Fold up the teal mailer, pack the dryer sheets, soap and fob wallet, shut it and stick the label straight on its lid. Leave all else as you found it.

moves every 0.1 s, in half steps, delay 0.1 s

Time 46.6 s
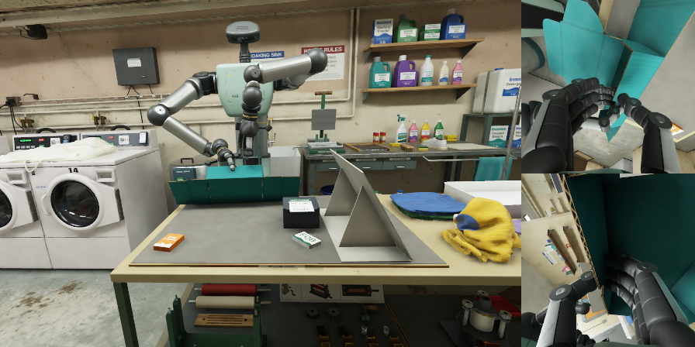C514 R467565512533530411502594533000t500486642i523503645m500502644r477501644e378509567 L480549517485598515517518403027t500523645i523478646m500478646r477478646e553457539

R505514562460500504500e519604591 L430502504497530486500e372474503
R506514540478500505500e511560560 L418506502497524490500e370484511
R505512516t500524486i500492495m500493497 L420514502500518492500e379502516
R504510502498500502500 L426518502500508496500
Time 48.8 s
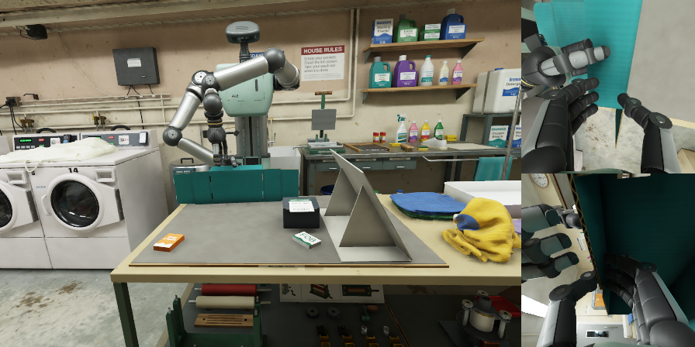C514 R467566527532495405501600495000t500486642i523502644m500501644r477501643e382535592 L452556521500599516499516401027t500523645i523478646m500478646r477478646e514456541

L500528500
Rt500519491i500493497m500495498r500497499 L502520500
Rt500507497i500497499m500498499r500499499 L502514504t500502501
Rt500499500i500501500m500501500r500501500
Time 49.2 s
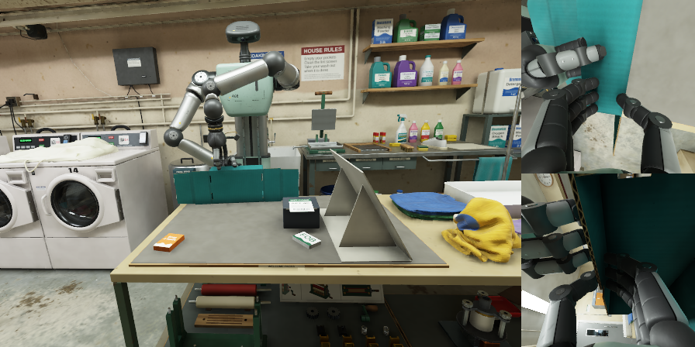C514 R467566528532493406501600493000t500486642i523502644m500501644r477501644e383536593 L452560521500599516500516401025t500521643i523478646m500478646r477478646e513459541

R502506500 L502512506502500500500t500505502
Ri500501500m500501500r500501500 Lt500505503
Rt500501499i500502500m500502500r500502500 Lt500506503
Rt500499499i500504500m500504500r500504500 Lt500507504
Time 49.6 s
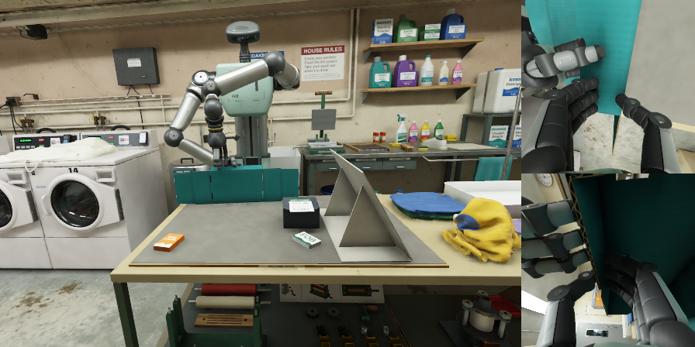C514 R467567528532493405501600493002t500483643i523503644m500502644r477501644e383536594 L452560521500599515500515401024t500520643i523478646m500478646r477478646e513459541

Rt500493500i500510501m500510501r500511501 Lt500508504
Rt500487501i500518502m500518502r500518502 Lt500509504
Rt500482501i500519502m500520502r500520502
Rt500479501i500518501m500519502r500519502 Lt500510504
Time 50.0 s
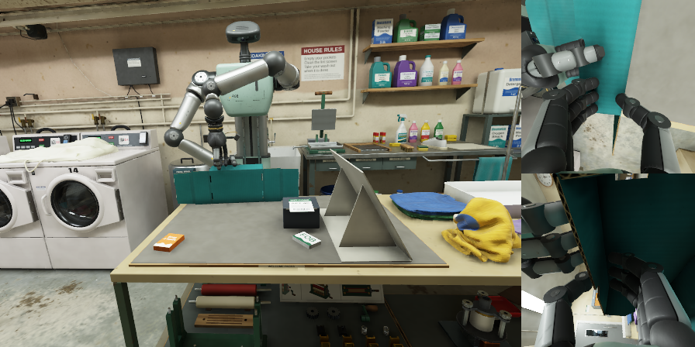C514 R467567528532493405501600493017t500476643i523512645m500511645r477511644e383536594 L452560521500599515500515401024t500520644i523478646m500478646r477478646e513459541

Rt500487501i500514500m500515501r500515501 Lt500510504
Rt500495501i500509500 Lt500511504
Rt500501500
Rt500503500 Lt500511503m500499500
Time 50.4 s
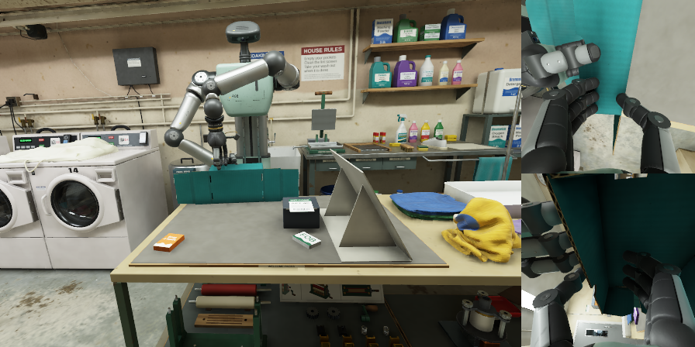C514 R467567528532493405501600493054t500459645i523531646m500531647r477531646e383536594 L452560521500599515500515401025t500521645i523478646m500479646r477478646e513459541

Rt500504500 Lt500511503i500500501m500499501
Rt500504500 Lt500511503m500498501
Rt500504500 Lt500511503i500499501
R498500506 Lt500511503
R490502537e482510539
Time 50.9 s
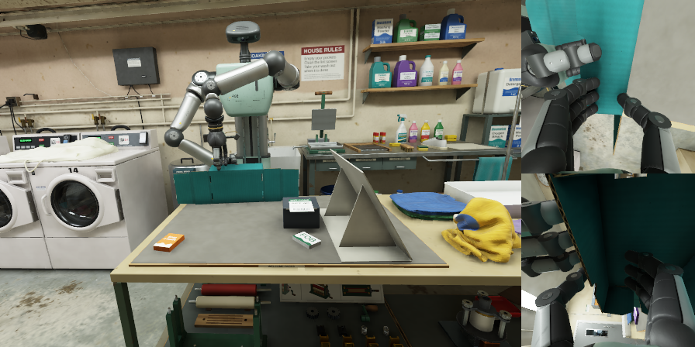C514 R467567528532493405501600493051t500464645i523533646m500533647r477532646e383536594 L452559521500599515500515401027t500523645i523479647m500479647r477478646e513459541

R475504565502498498500e462512576
R456496572512494497500e428488582 Li500498500
R439484555522490495500e399452565
R422476534536482492500e372406545 Li500498500m500498500
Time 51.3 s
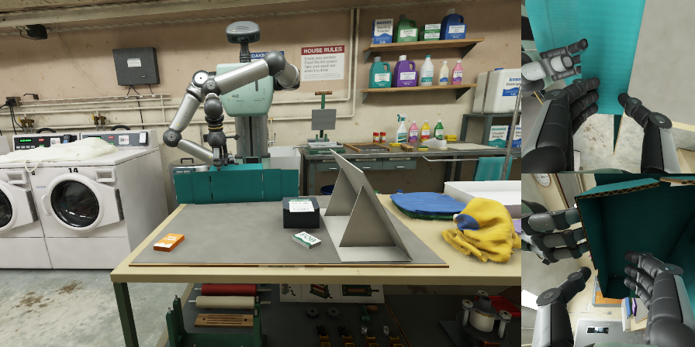C514 R462567539534497406502600497050t500465645i523533646m500533647r477532646e374536606 L452559521500599514500514401029t500525645i523479647m500478647r477478646e513459541

R415468516544478490500 Li500499500
R410462507548476490500 Lt500508502
R410464503550476489500 Li500501500
R414466496550476489500 L502518508t500507501i500500501
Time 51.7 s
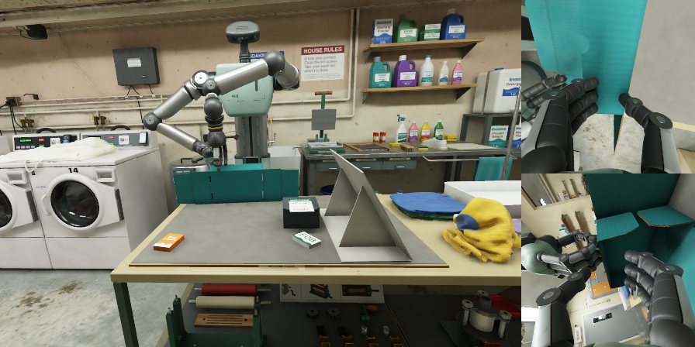C514 R445561544548521415507596527050t500465645i523533646m500533647r477532646e347510614 L452559521500599514500514401030t500526645i523478646m500478646r477478646e513459541

R427470482550476489500 Lt500506501i500500501
R434474469552476491500
R434476453556474491500 Lt500498500i500501500m500501500
R435478439560472489500 Lt500493499i500502499m500504499r500502500
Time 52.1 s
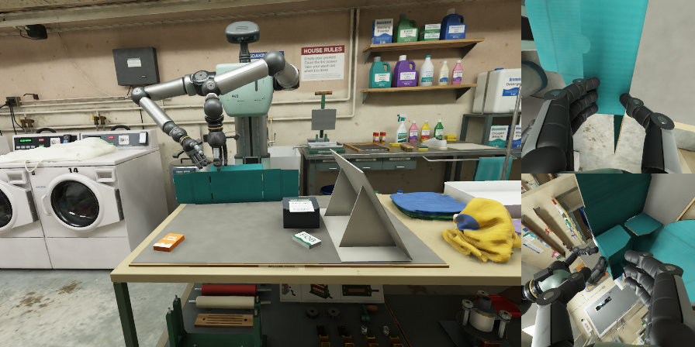C514 R429555542564544437505579561050t500465645i523533646m500533647r477532646e335478624 L452560521500599514500514401032t500527645i523479647m500477647r477478646e513459541

R436478429562472489500 Lt500489497i500505498m500506498r500504499
R444482429560474489500 Lt500491498r500505499
R452486428558474489500 Lt500496500i500502500m500503500
R460492430551476487500e547518355 Lt500503502i500499500m500499500r500501500
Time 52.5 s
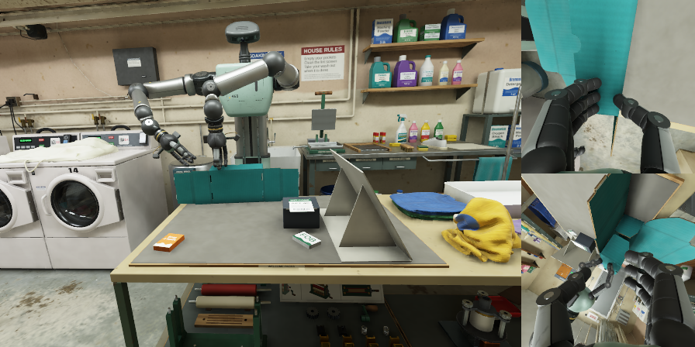C514 R415552530577559474495546589050t500465645i523533646m500533647r477532646e336476615 L452561521500599515500515401016t500515641i523482645m500482645r477480646e513460541

R470506431540482490500e559502353 Lt500506503i500498501m500498501r500500501
R476520431532484494500e578490348 Lt500508504i500497501r500498501
R481526435526486495500e594486351 Lm500498501
R485528437522490497500e607490364 Lt500509504
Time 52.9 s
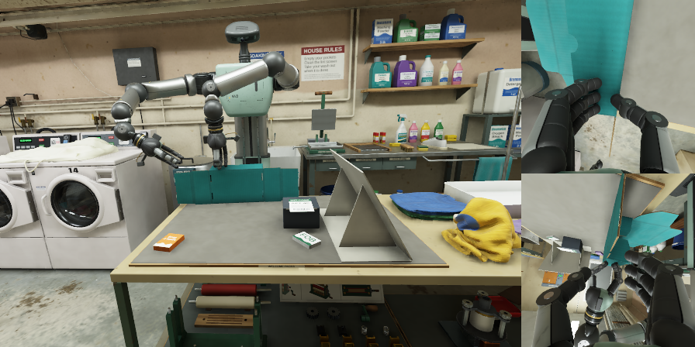C514 R407554516583556505483516597050t500465645i523533646m500533647r477532646e347478585 L452561521500599516500516401014t500513641i523482646m500481646r477482646e514460541

R487530443518492497500e620512380 Lm500498501
R487528447516490497500e629540399 Lr500497501
R494532460512490499500e613562432 Lt500509503
R501542476510492499500e592586465 Li500498500
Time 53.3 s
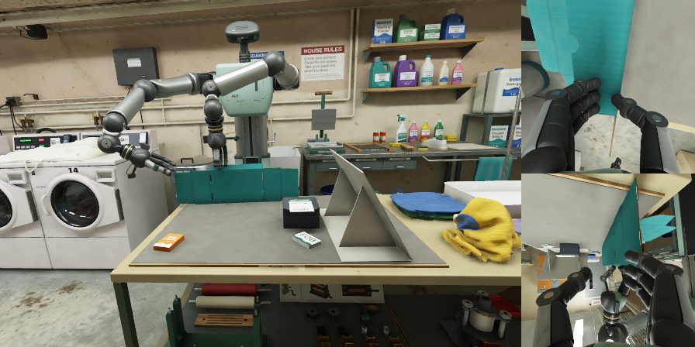C514 R403561504584551519477501597050t500465645i523533646m500533647r477532646e370480560 L452561521500599516500516401015t500514641i523481646m500481646r477481646e513459541

R503548490508496500500e576608492
R508564508504496500500e563608511
R515572519e545600524
R513548517500502500500e523562521
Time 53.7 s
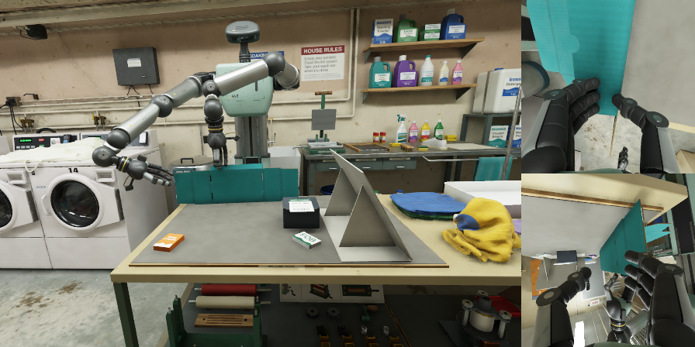C514 R403572500583549527472495596050t500465645i523533646m500533647r477532646e387499556 L452561521500599516500516401016t500515642i523479646m500481646r477481646e513459541

R507516512
hold
hold
hold
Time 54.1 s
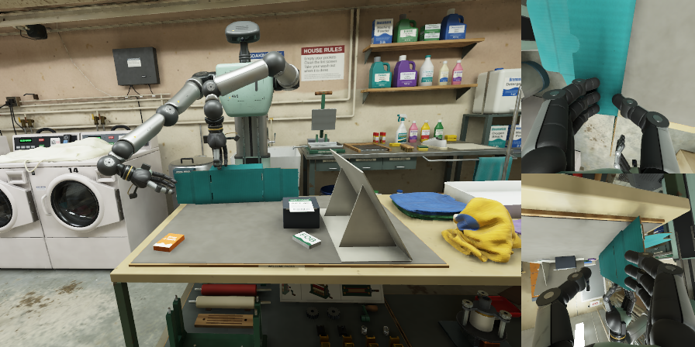C514 R404578502583549526473495596050t500465645i523533646m500533647r477532646e390507559 L452561522500599516500516401017t500515642i523479646m500481646r477480646e513459541

hold
R509496516500502498500e480468493 L502510502
R510496530502502498500 L502510500
R506494540 L502510498
R506496540502502500500e468468502 L502510500
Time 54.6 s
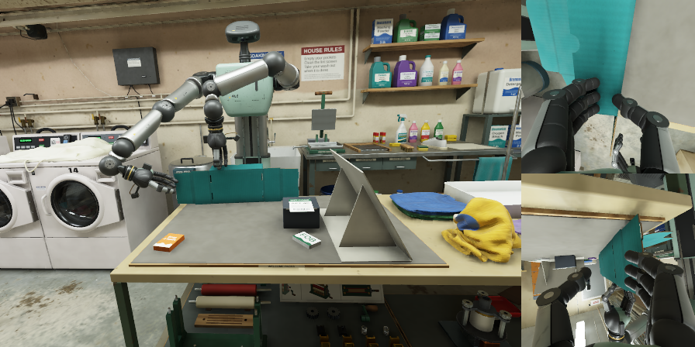C514 R405578505584548526474495596050t500465645i523533646m500533647r477532646e385500558 L452561521500599516500516401017t500515641i523479646m500481646r477480646e513459541

R508494538504502498500 L502510500
R514496545504502498500 L502510498
R523498567506506496500 L502510494
R536496584506510492500r500501501 L502510494
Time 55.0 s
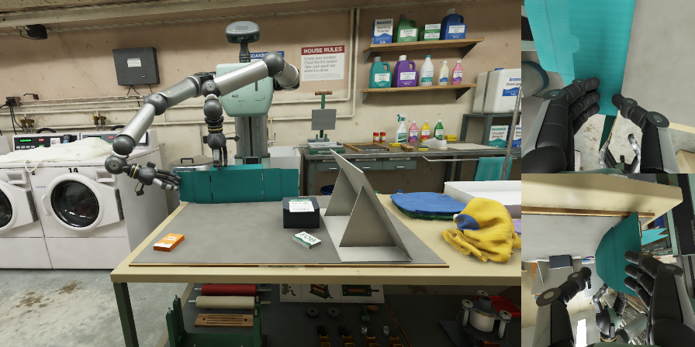C514 R406578513585546525475493597050t500465645i523533646m500533647r477532646e376493560 L452561520500599516500516401017t500515641i523479646m500480646r477480646e513460541

R548494586505512488500
R562492579503514488500r500502501
R573494566501514488500r500503500
R577498550501516488500
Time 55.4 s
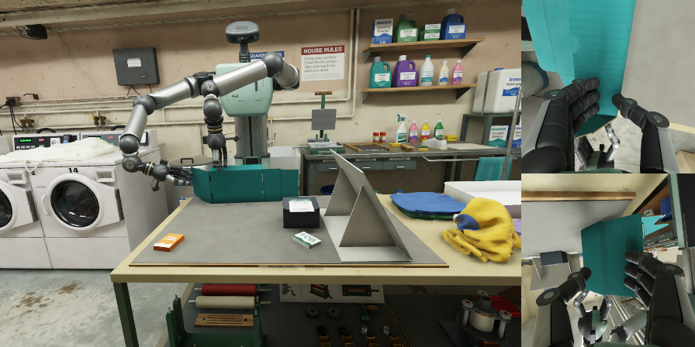C514 R416577530590539519483491598050t500465645i523533646m500533647r477531647e356495579 L452561518500599516500516401017t500515641i523479646m500480646r477480646e512460541

R576506538501518488500r500503500
R565512527501522488500
R555516521499530490500
R543512516500540496500
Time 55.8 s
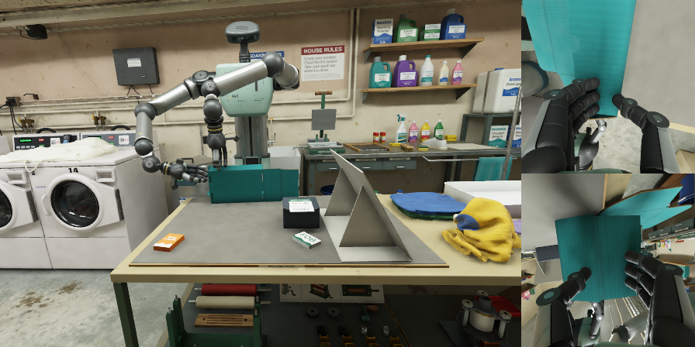C514 R432578539595531507496491600050t500465645i523533646m500533647r477534646e350504595 L452561519500599516500516401017t500515641i523479646m500480646r477480646e512460541

R533506512498550500500
R526500509498558504500
R524500507500562504500 L502510504
R524500501498564504500t500501500i500499500m500499500r500498500
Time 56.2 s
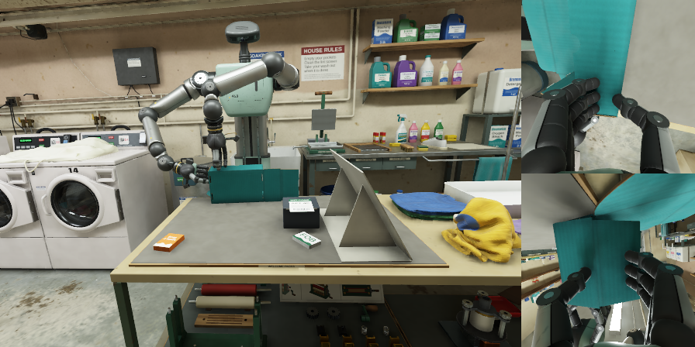C514 R439579540592531474530492595050t500465645i523533646m500533647r477534646e345507615 L452561518500599516500516401017t500515641i523479646m500481646r477480646e512460541

R524500497498562504500t500503500m500498500e506520548
R524500495500562506500t500507499i500497500m500496500r500496500
R522500491498562506500t500501500i500500501m500500499r500498500
R519502489498562506500t500501500i500498500m500498500r500498500
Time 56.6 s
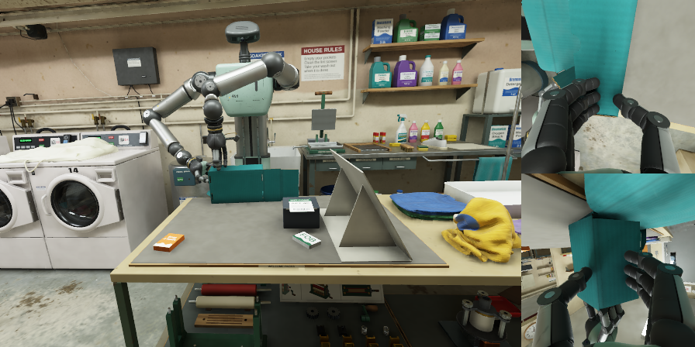C514 R443579539569533436569494572046t500467645i523532646m500531647r477534646e346511627 L452561518500599516500516401018t500516642i523479646m500481646r477480646e512460541

R517502487500560504500t500501500i500497500m500498500r500495500
R513502487500554504500
R509502486498546504500m500498500
R507504482500538504500t500504500i500496500m500496500r500495500
